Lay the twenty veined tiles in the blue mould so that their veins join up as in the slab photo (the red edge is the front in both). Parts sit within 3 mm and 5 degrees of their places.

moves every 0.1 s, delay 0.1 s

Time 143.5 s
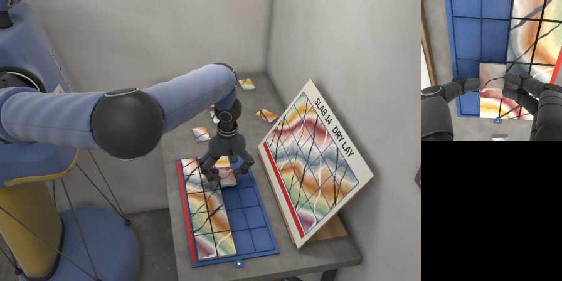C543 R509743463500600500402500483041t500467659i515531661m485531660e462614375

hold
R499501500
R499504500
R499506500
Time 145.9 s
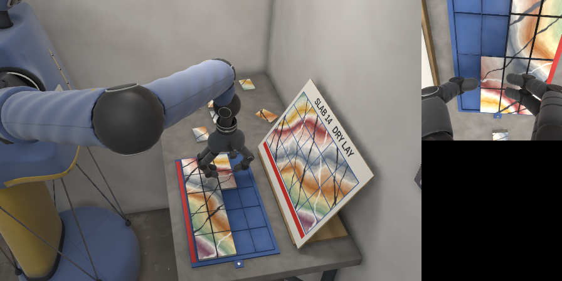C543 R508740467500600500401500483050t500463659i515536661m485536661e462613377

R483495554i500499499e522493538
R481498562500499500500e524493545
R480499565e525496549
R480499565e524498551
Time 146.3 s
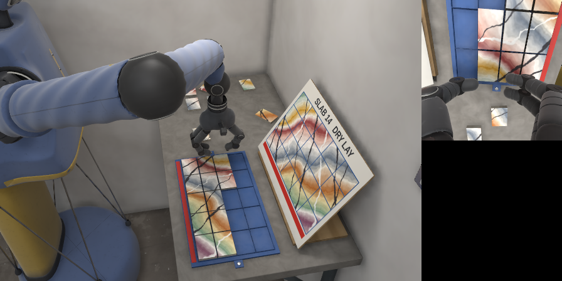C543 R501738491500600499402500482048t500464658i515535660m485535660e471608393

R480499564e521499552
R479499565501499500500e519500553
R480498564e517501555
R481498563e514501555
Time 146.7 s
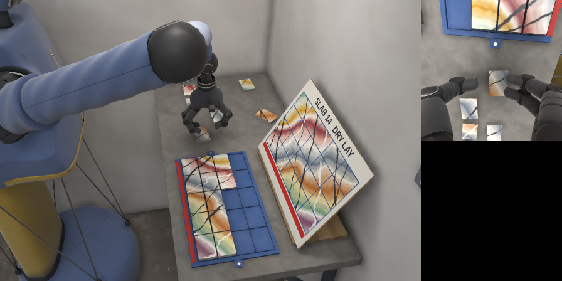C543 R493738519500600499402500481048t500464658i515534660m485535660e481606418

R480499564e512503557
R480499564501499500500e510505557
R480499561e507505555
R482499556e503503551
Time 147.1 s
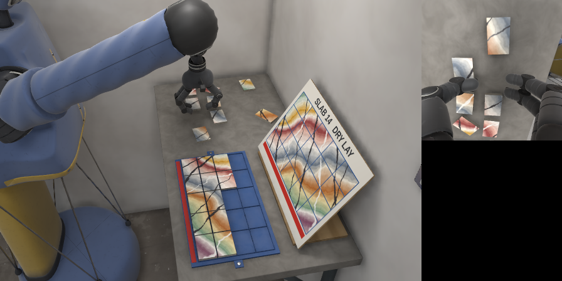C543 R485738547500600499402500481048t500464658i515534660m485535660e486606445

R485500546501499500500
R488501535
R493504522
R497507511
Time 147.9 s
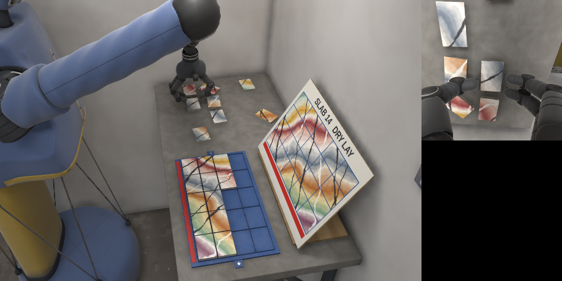C543 R479743567500600500402500479048t500464658i515534660m485535660e488610468

R499501500
hold
hold
hold
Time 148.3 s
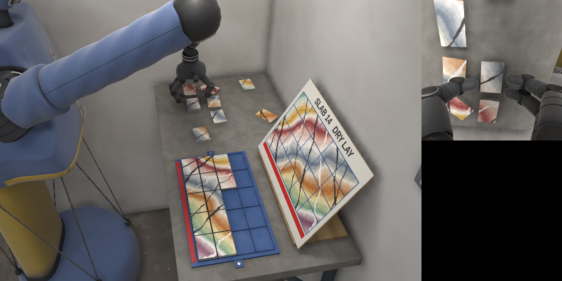C543 R479744566500600500402500479048t500464658i515534660m485535660e488611469

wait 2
R499505501500501500500
R499510501500502500500
R499512501
R499510501
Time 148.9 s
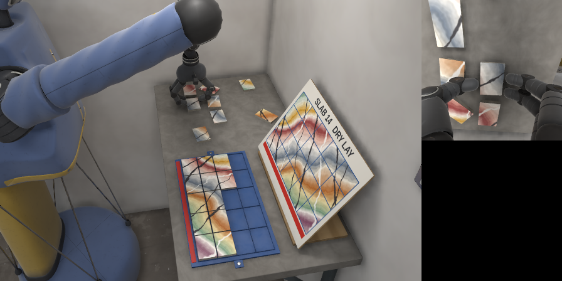C543 R479747566500600500402500481048t500464658i515534660m485535660e489613469

hold
hold
hold
Rt500504500i500495500m500495500
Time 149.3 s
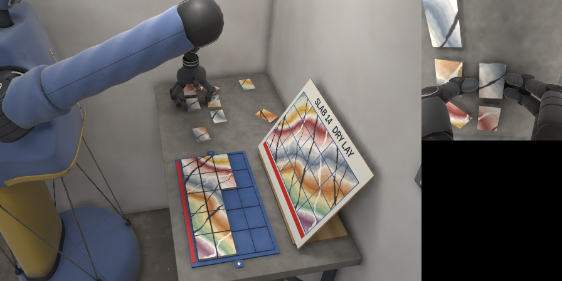C543 R479749567500600500402500481048t500464658i515534660m485535660e490615470

R499500501
Ri500495500m500495500e499498501
Rt500503500i500495500m500499500
Rt500504499i500499499m500499499
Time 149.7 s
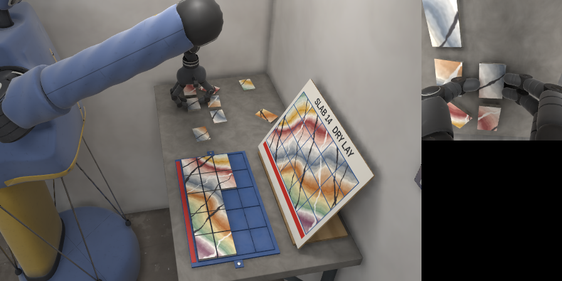C543 R479749567500600500402500481042t500467659i515531660m485531660e490614470

Rt500507498i500497499m500497499
Rt500509497i500495498m500495498
Ri500494498m500494498
R499496500
R499491500
R500483496t500509496
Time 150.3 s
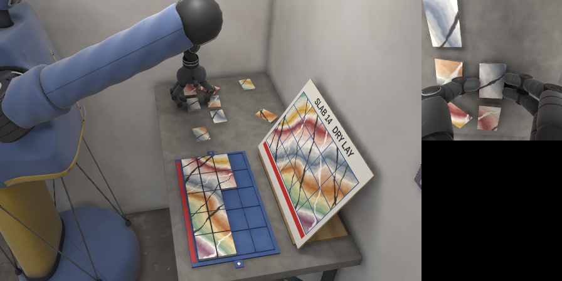C543 R479748567500600500402500481041t500467659i515531660m485531660e489613470

R502475489
R506475477
R510483463
R513492451e498494450
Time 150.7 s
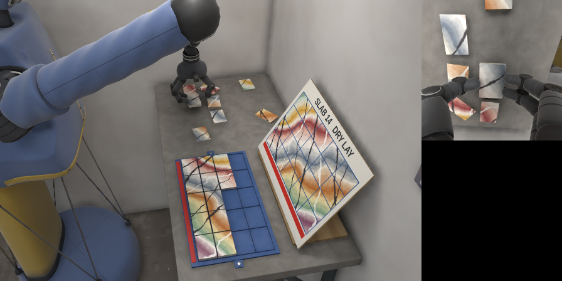C543 R481740561500600500402500481041t500467659i515531660m485531660e487608462

R516496444e496496445
R515498443e495500443
R515499442e492501443
R516499442e490501444
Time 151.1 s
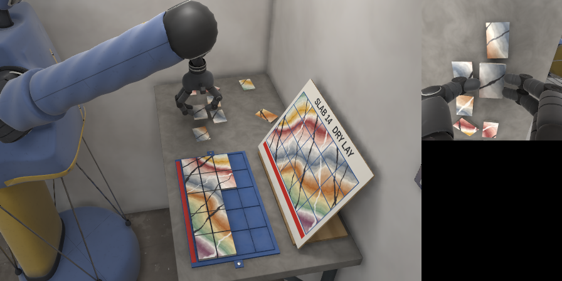C543 R487738537500600501402500481041t500467659i515531660m485531660e485606438

R516499441499501500500e488503444
R515498442e485503446
R516498442e483504446
R516499442e481504447
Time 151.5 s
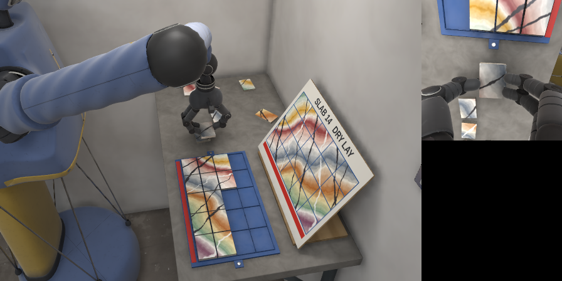C543 R494738511500600501402500481041t500467659i515531660m485531660e479607413

R516499442e479505450
R516498442e478507452
R515498442e476508452
R515498441499501499500e475509454
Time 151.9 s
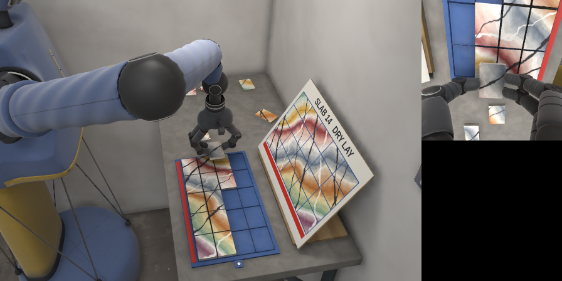C543 R501738485500600501402500481041t500467659i515531660m485531660e469609390

R515498442e475509459
R515498446e476509463
R514498449e477510467
R511499458e482509475
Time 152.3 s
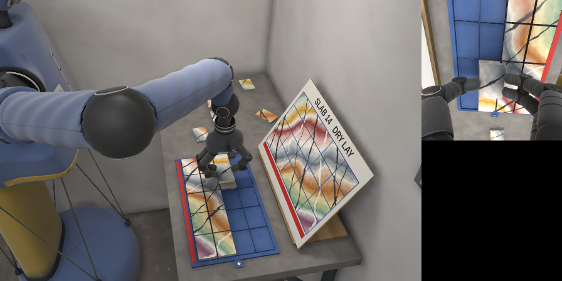C543 R508738460500600501402500482041t500467659i515531660m485531660e458612371

R508500470e488507483
R505502482e494506490
R502506491e499506495
R501508497499501500500
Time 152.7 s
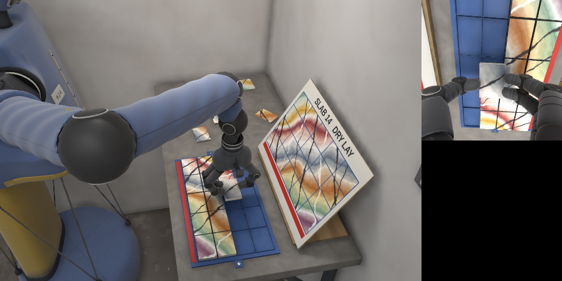C543 R511739445500600501402500482041t500467659i515531660m485531660e451615363

R500507500
R499505501
hold
R499499501
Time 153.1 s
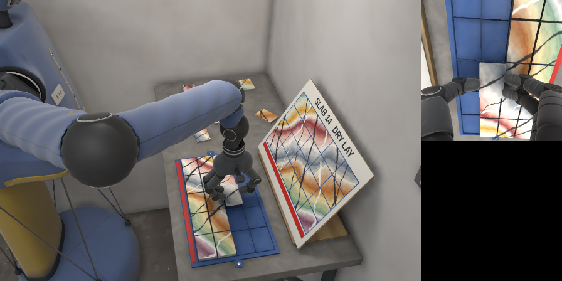C543 R512743444500600500402500483041t500467659i515531660m485531660e452617363

R499499501
hold
hold
hold
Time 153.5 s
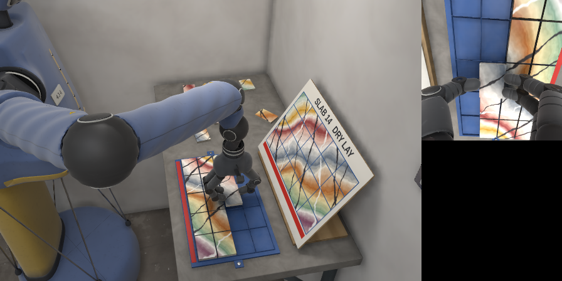C543 R512743444500600500402500483041t500467659i515531660m485531660e452617363

hold
R499501501
R499503501
R499505501
R499505501e502514494
R499503501e502517493
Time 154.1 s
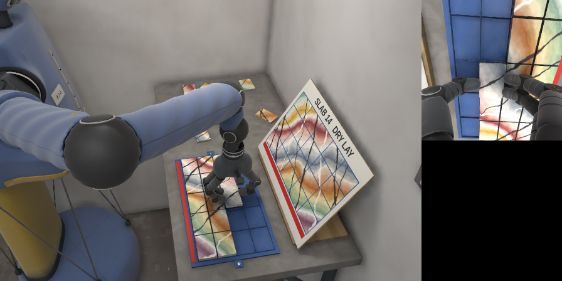C543 R512745444500600500402500483041t500467659i515531660m485531660e453618363

R499501500e501514494
R499500501
hold
R499499501
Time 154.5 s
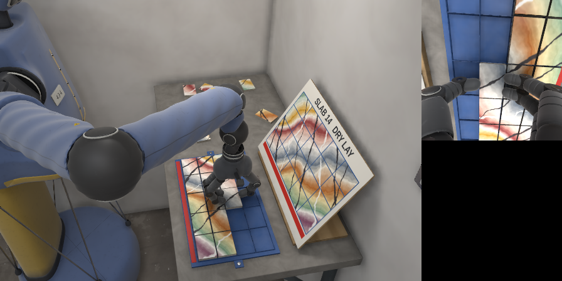C543 R512747444500600500401500483041t500467659i515531660m485531660e454623361

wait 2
Rt500505498i500497499m500497500
Rt500501500i500499500m500499500
Rt500498500i500502500m500502500
Rt500497500i500503500m500503500
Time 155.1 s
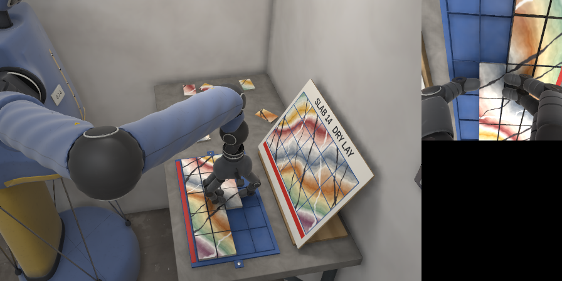C543 R512747444500600500402500483042t500467659i515531660m485531660e454623361

Rt500496500i500504501m500504501
hold
Ri500503501m500503501
Ri500503501m500503501
R499496501
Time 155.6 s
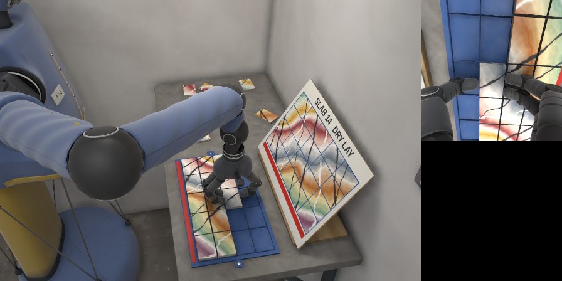C543 R512746444500600500402500483048t500463659i515534660m485534660e454623361

R499491501i500503501
R498484506i500501500m500501500
R497478513i500499499m500499499
R497480526t500501499
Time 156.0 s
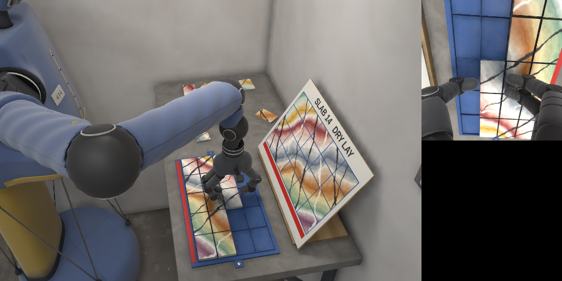C543 R512742445500600500402500483050t500463659i515536661m485536661e453622361

R495488541e518489525
R494495553500501500500e525490534
R493498559e528492539
R492499561e529495542
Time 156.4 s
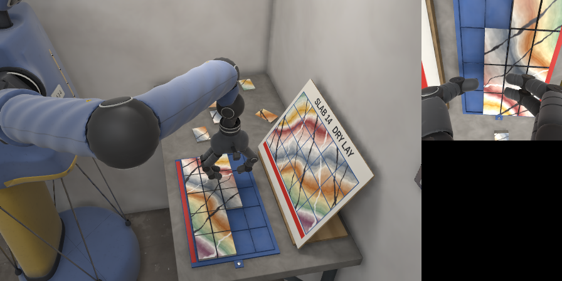C543 R510738464500600500401500484048t500464659i515535660m485535660e460616372

R492498563e529496545
R492498561501501500500e526497545
R492499562e525498547
R492499562e523500549
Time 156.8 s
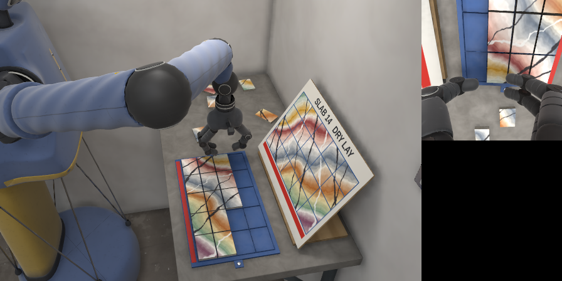C543 R507738491500600499401500485048t500464659i515535660m485535660e473613393

R493499562e521501550
R493498561501501500500e519502551
R492499562e518503552
R492499562e515502553
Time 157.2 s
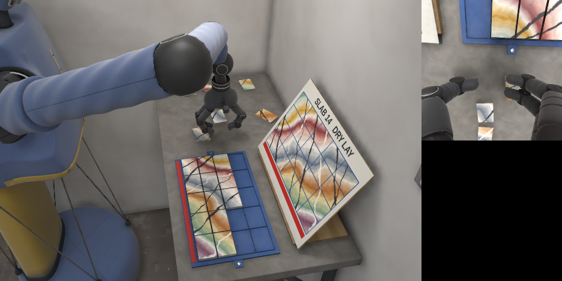C543 R505738517500600500401500486048t500464659i515535660m485535660e483612416

R492499562
R492498561
R492499561501501500500
R493499558e505504552
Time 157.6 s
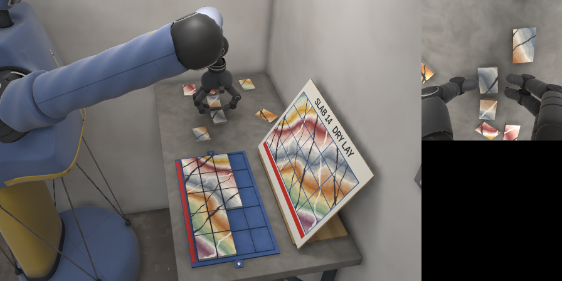C543 R502738544500600500401500486048t500464659i515535660m485535660e489612441

R493499553
R493499544500501499500
R495501533
R497504521
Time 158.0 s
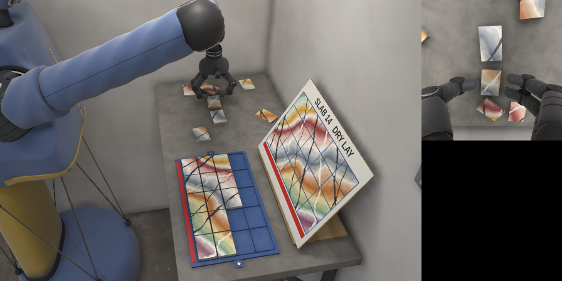C543 R500738566500600499401500488048t500464659i515535660m485535660e490614463

R498507511
R499509505
R499509502
R499507501
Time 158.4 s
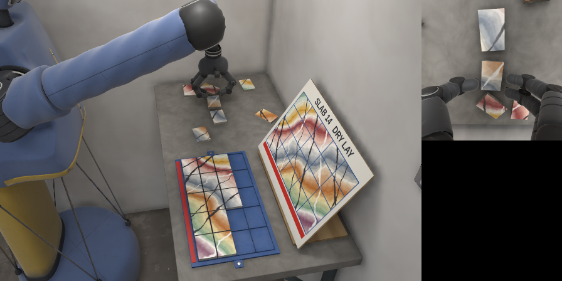C543 R500742570500600500401500488048t500464659i515535660m485535660e491616469

hold
R499501500
R499500500500501500500
hold
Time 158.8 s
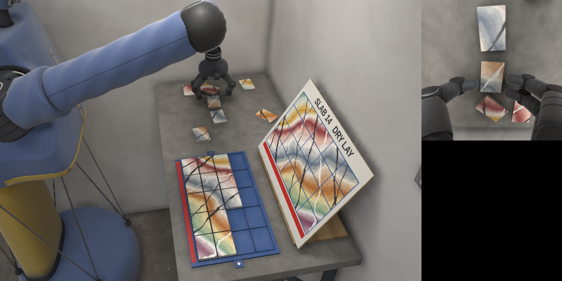C543 R500743570500600500401500488048t500464659i515535660m485535660e491618469

hold
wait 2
R499505501
R499510501500501500500
R499512501
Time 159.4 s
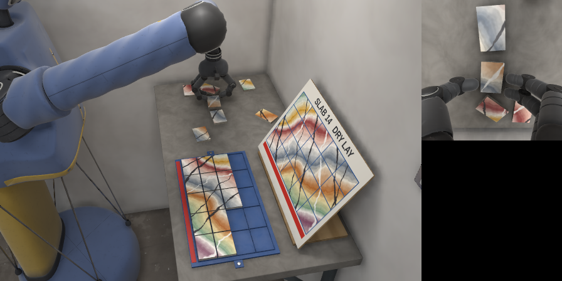C543 R500744570500600500401500489048t500464659i515535660m485535660e492619469

R499510501
hold
hold
hold
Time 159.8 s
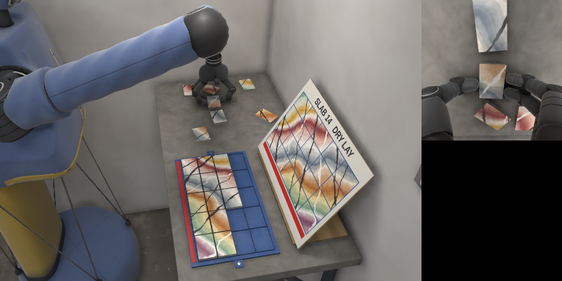C543 R500749570500600500401500489048t500464659i515535660m485535660e493622469

R499499501t500504500i500495500m500495500
hold
Ri500495500m500495500
Rt500503500i500495500m500495500
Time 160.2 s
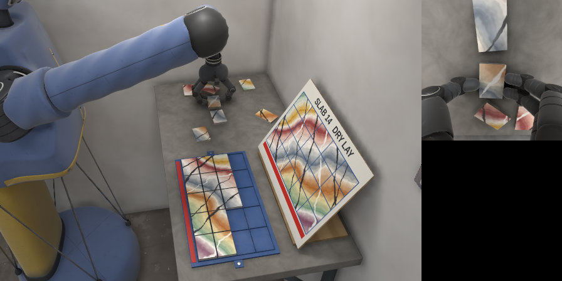C543 R500749570500600500401500489042t500467659i515532660m485532660e493622469

Rt500503499i500499499m500499499
Rt500506498i500497498m500497498
Rt500509497i500495498m500495498
Rt500509497i500494498m500494498
R498496501e499498500
R498491500e497493500
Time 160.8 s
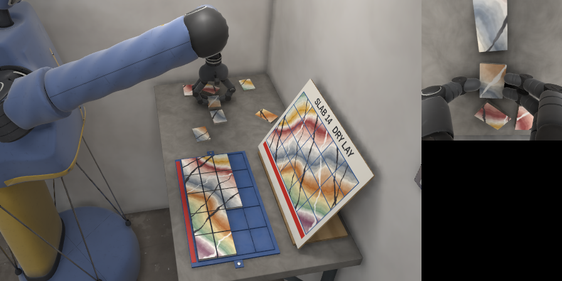C543 R500749570500600500401500489041t500468659i515531660m485532660e493622469

R499483496
R501475488
R503475475
R504483459500499500500
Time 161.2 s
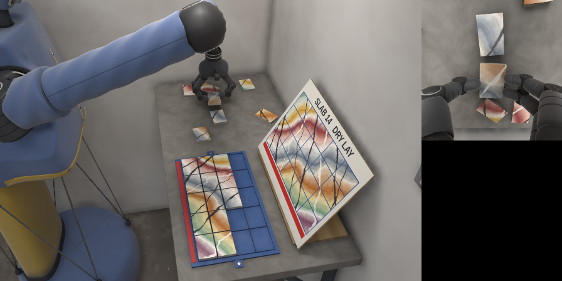C543 R500741566500600500401500489041t500468659i515532660m485532660e491617466

R505492447e498494449
R507496441e496496445
R507498438e494498442
R506499438499499500500e492499442
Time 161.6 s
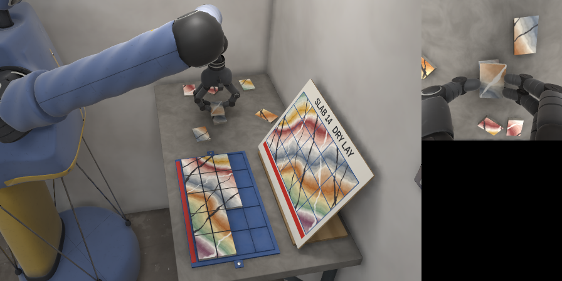C543 R503738542500600501401500488041t500468659i515532660m485532660e489613444

R506499438e490501443
R507498437e487502442
R507499437e484502443
R507498437499499500500e481502444
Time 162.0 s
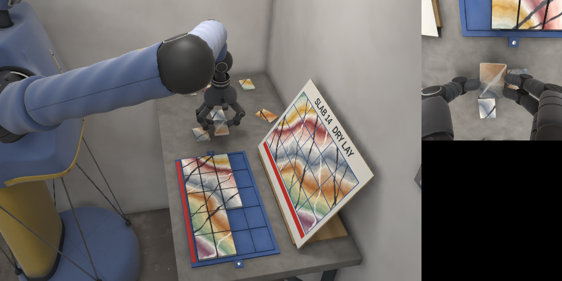C543 R506738514501600501401501488041t500468659i515532660m485532660e484613418

R506498437e479503446
R506498438e477504447
R507499438499499500500e475506448
R507498437e472506449
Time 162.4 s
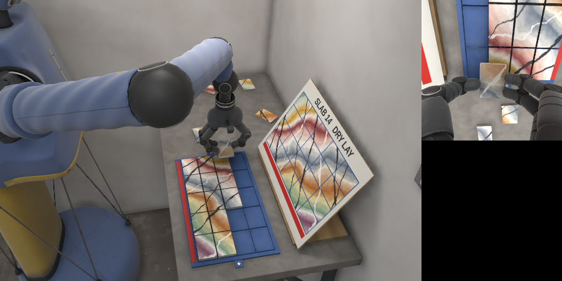C543 R509738487501600501401501486041t500468659i515532660m485532660e474614394

R506498438e471508451
R506498438e471510454
R506499438499499500500e470511457
R507499437e469511460
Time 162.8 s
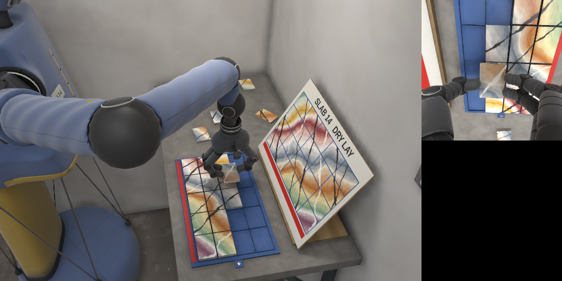C543 R511738459500600501401500485041t500468659i515532660m485532660e461617372

R506498441e471511465
R506498445e473511469
R505498455499499500500e478510476
R503500466e485508484
